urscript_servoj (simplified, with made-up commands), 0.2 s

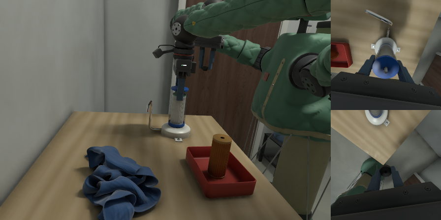R joints 107 14 -82 115 -71 93 -134, 517 158 226, 0 0 -100, 84 -55 0, 29. L joints -37 124 41 121 112 -75 50, 635 329 146, 0 0 -100, -1 -100 0, 59. Torso joints 466. Base. Camera 728 1070 339, -7 -94 -32, -100 4 8
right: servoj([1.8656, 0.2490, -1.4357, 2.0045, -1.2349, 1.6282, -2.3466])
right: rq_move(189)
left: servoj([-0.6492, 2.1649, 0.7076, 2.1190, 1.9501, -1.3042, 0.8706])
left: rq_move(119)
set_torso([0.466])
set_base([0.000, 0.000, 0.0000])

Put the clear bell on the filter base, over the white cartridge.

right: rq_move(252)
left: servoj([-0.6542, 2.1660, 0.7041, 2.1207, 1.9458, -1.2982, 0.8728])
left: rq_move(142)
set_base([0.000, 0.000, 0.0001])
